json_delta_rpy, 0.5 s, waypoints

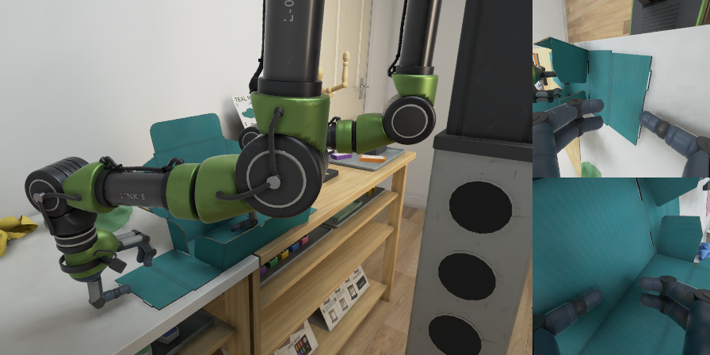R 435 -12 24, 32 59 -74, 34 66 67, 42, tips 0 -30 129, 12 29 131, -12 29 131. L 395 256 37, -1 -68 -74, 1 73 -68, 41, tips 0 30 129, 12 -28 130, -12 -29 130. Base. Camera -161 576 436, 58 -75 -32, -79 -61 -1

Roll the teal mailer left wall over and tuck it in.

{"right": {"position": {"x": -1.1, "y": 0.9, "z": -10.3}, "rotation": {"roll": 0.9, "pitch": 0.0, "yaw": 0.3}, "grip": 0.47, "thumb": {"thumb_x": 0.0, "thumb_y": -19.6, "thumb_z": 4.8}, "index": {"index_x": 0.0, "index_y": 0.4, "index_z": 0.0}, "middle": {"middle_x": 0.0, "middle_y": -0.2, "middle_z": -0.1}}, "left": {"position": {"x": 1.2, "y": -9.0, "z": -16.8}, "rotation": {"roll": -0.8, "pitch": 0.3, "yaw": 0.4}, "thumb": {"thumb_x": 0.0, "thumb_y": 0.0, "thumb_z": -0.4}, "index": {"index_x": 0.0, "index_y": -0.3, "index_z": 0.1}, "middle": {"middle_x": 0.0, "middle_y": -0.3, "middle_z": 0.1}}, "base": {"forward": -0.1, "left": -0.2, "turn_left": 0.0}}
